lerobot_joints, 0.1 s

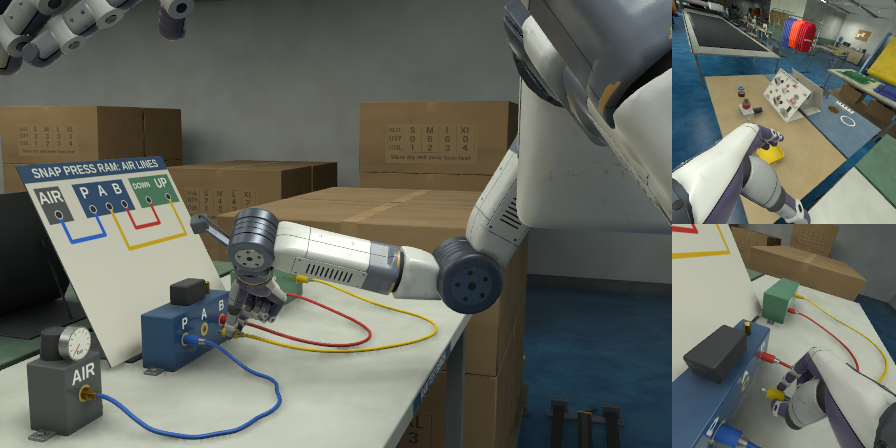R joints 25 -1 -25 81 -33 -100 116, 605 -176 50, 40 0 -92, -1 -100 -1, 6, tips 16 29 124, 16 56 126, 6 44 64, -10 42 57, -22 41 52. L joints -37 55 91 141 71 -99 97, 320 492 444, 69 -26 -68, -27 -96 9, 96, tips 15 12 123, 21 -106 124, 4 -106 125, -13 -107 122, -28 -104 102. Torso joints 815. Base. Camera 59 804 387, 35 -93 -14, -94 -35 0
{"right_j1.pos": 25.2, "right_j2.pos": -1.4, "right_j3.pos": -25.4, "right_j4.pos": 80.6, "right_j5.pos": -33.5, "right_j6.pos": -99.5, "right_j7.pos": 115.6, "right_grip.pos": 6, "right_thumb_x.pos": 15.6, "right_thumb_y.pos": 29.4, "right_thumb_z.pos": 124.1, "right_index_x.pos": 16.2, "right_index_y.pos": 55.6, "right_index_z.pos": 125.7, "right_middle_x.pos": 6.4, "right_middle_y.pos": 44.4, "right_middle_z.pos": 64.2, "right_ring_x.pos": -10.2, "right_ring_y.pos": 42.3, "right_ring_z.pos": 57.3, "right_little_x.pos": -22.0, "right_little_y.pos": 41.2, "right_little_z.pos": 52.0, "left_j1.pos": -36.9, "left_j2.pos": 55.1, "left_j3.pos": 91.0, "left_j4.pos": 141.2, "left_j5.pos": 70.8, "left_j6.pos": -99.2, "left_j7.pos": 96.5, "left_grip.pos": 100, "left_thumb_x.pos": 15.0, "left_thumb_y.pos": 12.0, "left_thumb_z.pos": 123.1, "left_index_x.pos": 21.1, "left_index_y.pos": -105.6, "left_index_z.pos": 124.2, "left_middle_x.pos": 4.0, "left_middle_y.pos": -106.2, "left_middle_z.pos": 125.3, "left_ring_x.pos": -12.6, "left_ring_y.pos": -106.9, "left_ring_z.pos": 121.5, "left_little_x.pos": -28.2, "left_little_y.pos": -104.4, "left_little_z.pos": 102.2, "t1.pos": 815.0, "forward.pos": 0.0, "left.pos": 0.0, "turn_left.pos": 0.0}

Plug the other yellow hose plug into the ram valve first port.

{"right_j1.pos": 25.1, "right_j2.pos": -1.3, "right_j3.pos": -25.4, "right_j4.pos": 80.8, "right_j5.pos": -33.4, "right_j6.pos": -99.5, "right_j7.pos": 115.5, "right_grip.pos": 0, "right_thumb_x.pos": 17.0, "right_thumb_y.pos": 36.0, "right_thumb_z.pos": 122.4, "right_index_x.pos": 17.1, "right_index_y.pos": 49.2, "right_index_z.pos": 123.8, "right_middle_x.pos": 6.4, "right_middle_y.pos": 44.5, "right_middle_z.pos": 64.6, "right_ring_x.pos": -10.5, "right_ring_y.pos": 42.7, "right_ring_z.pos": 56.4, "right_little_x.pos": -21.1, "right_little_y.pos": 41.3, "right_little_z.pos": 52.1, "left_j1.pos": -36.8, "left_j2.pos": 55.1, "left_j3.pos": 91.0, "left_j4.pos": 141.2, "left_j5.pos": 70.8, "left_j6.pos": -99.2, "left_j7.pos": 96.5, "left_grip.pos": 100, "left_thumb_x.pos": 15.0, "left_thumb_y.pos": 12.0, "left_thumb_z.pos": 123.1, "left_index_x.pos": 21.1, "left_index_y.pos": -105.6, "left_index_z.pos": 124.2, "left_middle_x.pos": 4.0, "left_middle_y.pos": -106.2, "left_middle_z.pos": 125.3, "left_ring_x.pos": -12.6, "left_ring_y.pos": -106.9, "left_ring_z.pos": 121.5, "left_little_x.pos": -28.2, "left_little_y.pos": -104.4, "left_little_z.pos": 102.2, "t1.pos": 815.0, "forward.pos": 0.0, "left.pos": 0.1, "turn_left.pos": 0.0}
